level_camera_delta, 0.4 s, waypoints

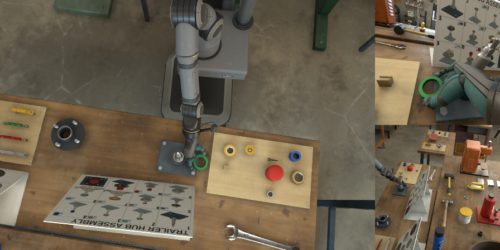R 52 1159 141, 43 84 -34, -58 -4 -81, 39, tips 13 6 105, 15 80 105, 5 36 62. Base. Camera 1172, 1 97 23, 100 -1 0

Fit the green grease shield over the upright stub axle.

R504509501504499498491t500503500i498489501m500500500 B500500500
